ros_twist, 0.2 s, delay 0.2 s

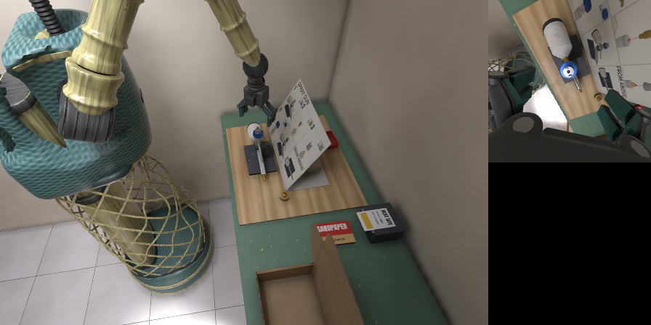R 597 -123 277, 0 0 -100, 64 -77 0, 112. Base. Camera 319 -926 1014, 16 63 -76, 95 -32 -6

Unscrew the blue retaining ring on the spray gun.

twist: {linear: {x: 0.012, y: 0.029, z: -0.082}, angular: {x: 0.00, y: 0.00, z: 0.00}}
gripper: {position: 0.073}
cmd_vel: {linear: {x: 0.000, y: 0.000}, angular: {z: 0.00}}
